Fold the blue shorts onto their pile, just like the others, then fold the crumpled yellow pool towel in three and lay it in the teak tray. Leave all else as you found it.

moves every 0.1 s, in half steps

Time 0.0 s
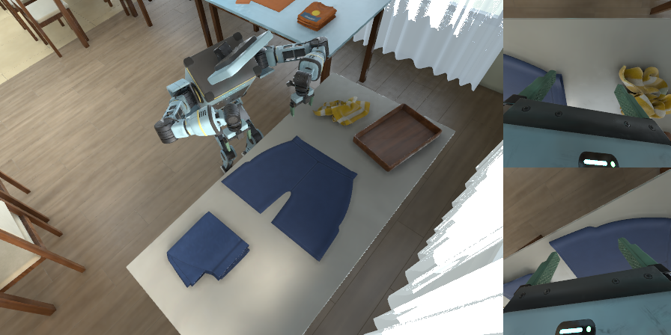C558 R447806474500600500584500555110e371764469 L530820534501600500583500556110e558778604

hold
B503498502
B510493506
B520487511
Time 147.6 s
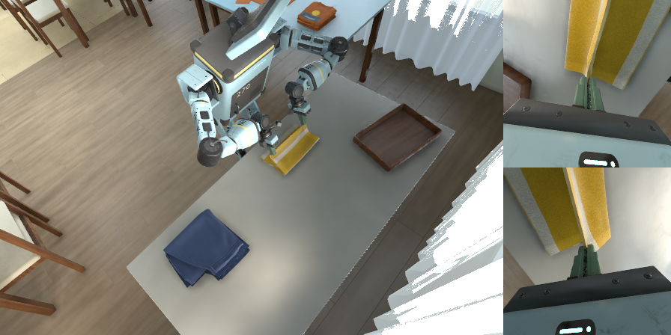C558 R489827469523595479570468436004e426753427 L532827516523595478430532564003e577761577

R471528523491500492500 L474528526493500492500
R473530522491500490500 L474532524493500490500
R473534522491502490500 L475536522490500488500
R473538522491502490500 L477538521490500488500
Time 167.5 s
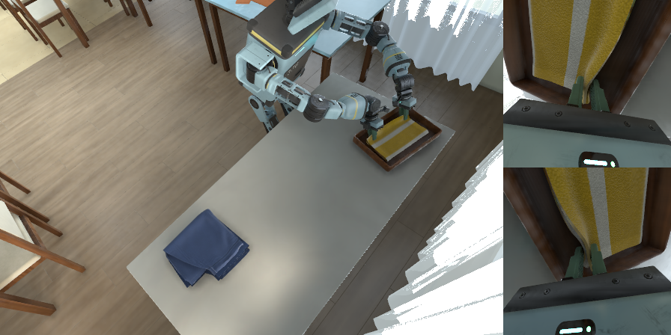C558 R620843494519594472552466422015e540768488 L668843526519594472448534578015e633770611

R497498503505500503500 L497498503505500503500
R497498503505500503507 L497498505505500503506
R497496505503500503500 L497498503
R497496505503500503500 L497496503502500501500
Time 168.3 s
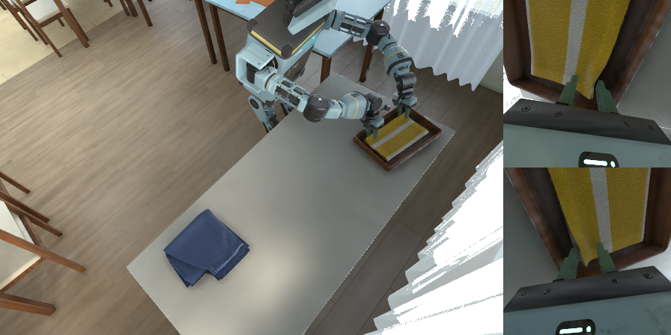C558 R619841495516596477553472420035e540766487 L667841527516596476447528580034e633768610

R499476504 L499476502
R499474504501500502505 L497474505501500502504
R497468505 L498466507
R493460506502500499504 L496460507502500501505
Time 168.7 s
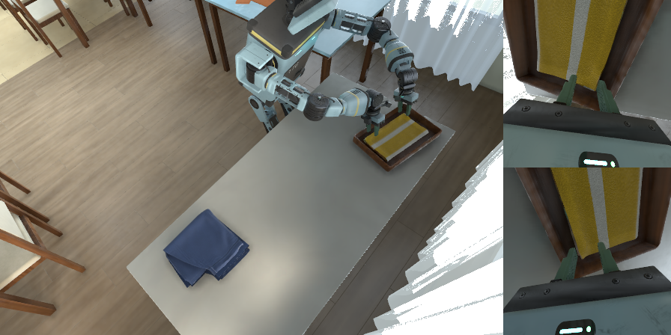C558 R618834497515596477553472420044e540763486 L666833529515596477447528580043e635765612

R492450509502500499500 L493452510e510468514
R491446511502500501504 L491446511502500499504
R492444515 L490444515
R489448514 L489448514501500502500
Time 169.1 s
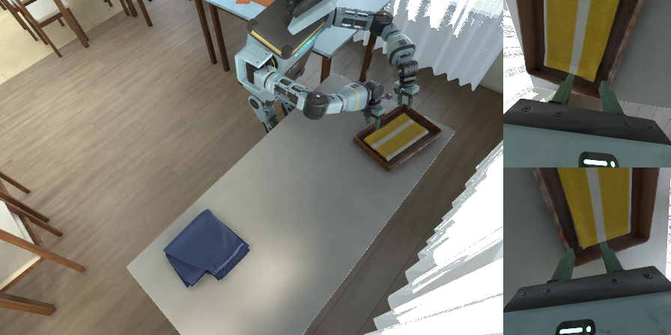C558 R617822499515596478553474420048e538757483 L664822531515596478446527580047e637758616

R493454510 L493454512
R494466508501500502500 L494466508
R497482505 L497482505
R501494502500500500503 L500496500500500500503
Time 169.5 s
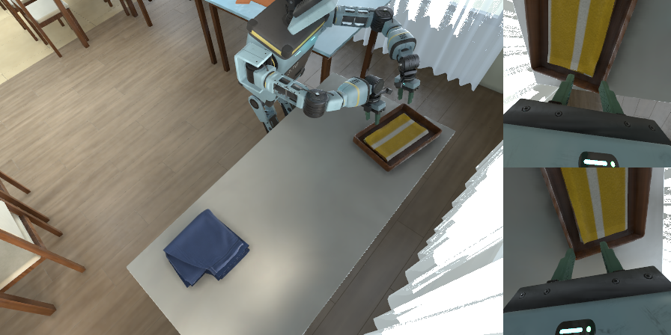C558 R615816501514597479553474419048e538753482 L663816533515596478446526580047e638755619

hold
R500500500
hold
hold
R487490504500498500507e493486492 L489488512502500501507
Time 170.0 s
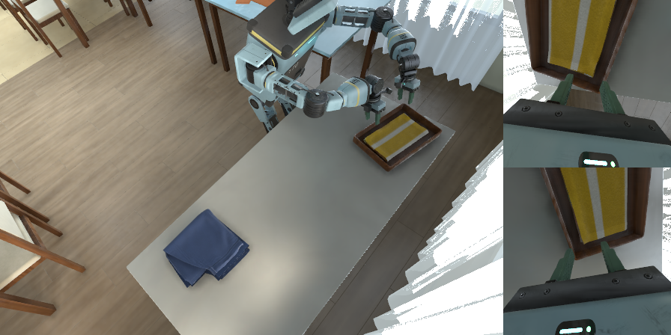C558 R615816501515597478553474420057e538753481 L663816533515597478446526580057e638755619

R471478508501496502519 L478476525502498501519
R458466512501494502500 L469466536500494500500
R449466517502494501510 L462466542501492502510
R448466515502494501500 L462466542502494501500
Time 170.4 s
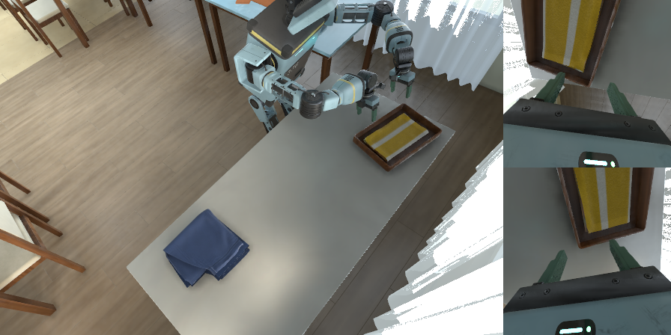C558 R606809504515597480557475422080e533748476 L656809541515597480443525578079e639751627

R450472513502494501508 L464470542502494501508
R449478511501494502500 L464478542502494501500
R449484511501494502508 L464484540502494501508
R447488511502494501500 L464486540502494501500
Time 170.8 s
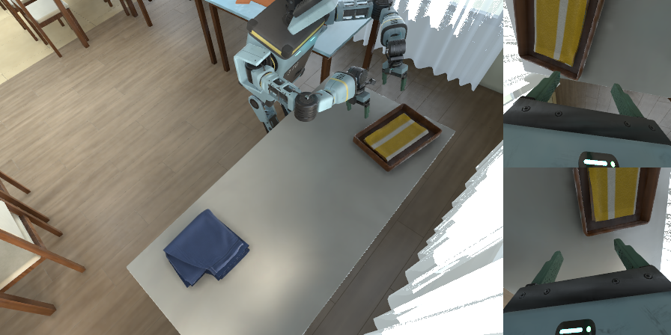C558 R595804507515597482561476424096e527745471 L648804550515597482439524576096e639749635

R446488507502494501506 L462488540502494501506
R445488506501494504500 L462490540502496501500e497488534
R448490507501496504505 L464492540503496503505e497488532
R452492508502496501500 L469492536501494504500
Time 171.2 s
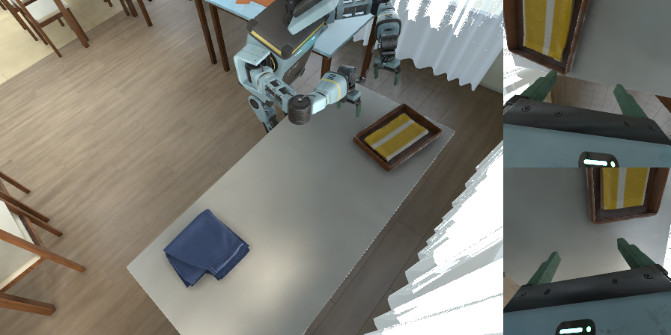C558 R583802508515598483564478426107e520744466 L640802558515598484436522574106e639747643

R457494504502496501503 L472494531501496502503
R465494502501496502500 L476494526502496501500
R474496503 L480496518
R486498502 L490498509
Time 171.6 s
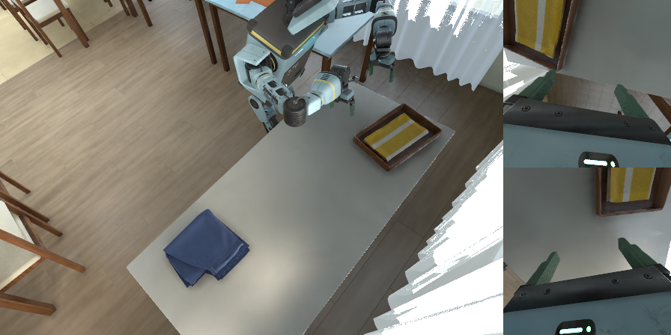C558 R577801509515598484566479428110e515743463 L635801563514598485434521572109e638746647

L497498503
R500500500
L500500500
hold
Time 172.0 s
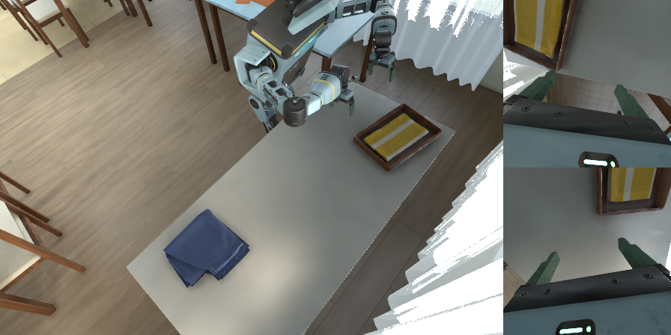C558 R576801509514598484566479428110e515743463 L635801563514598485434521572109e638746648

hold
hold
hold
hold
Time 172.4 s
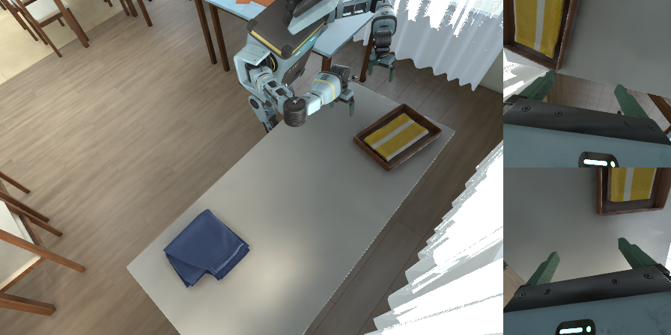C558 R576801509514598484566479428110e515743463 L635801563514598485434521572109e638746648

done
